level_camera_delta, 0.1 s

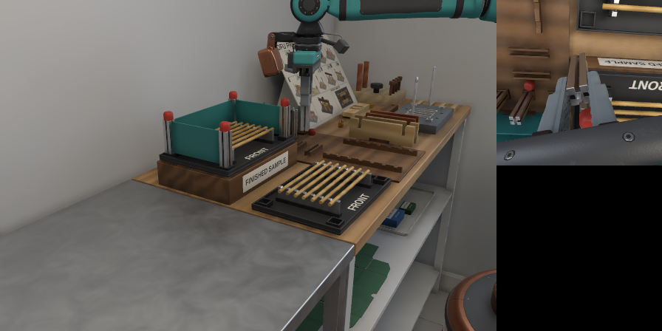R 139 263 1119, 0 100 0, -30 0 -95, 19. Base. Camera 439, 0 36 93, 100 1 0

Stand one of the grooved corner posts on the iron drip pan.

R487505453500474500481 B500500500
